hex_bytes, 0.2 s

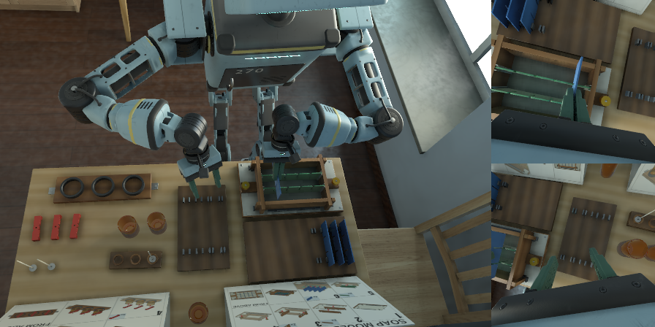R -9 953 404, 22 91 -36, -86 0 -51, 60. L 211 1002 477, 4 91 -42, -99 0 -10, 2. Base. Camera 1914, 10 88 46, 99 -11 0

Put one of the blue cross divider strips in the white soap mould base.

8008008008008008007367FD8088057FC7ED80DFFF800800800
